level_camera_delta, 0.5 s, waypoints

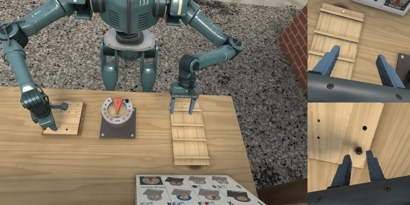R -357 840 359, 0 100 0, 47 0 -88, 29. L 198 724 397, 1 86 -52, -100 -1 -4, 70. Base. Camera 913, 9 85 51, 99 -11 0

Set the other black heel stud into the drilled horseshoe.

R496509499499495500500 L500500500 B499500500
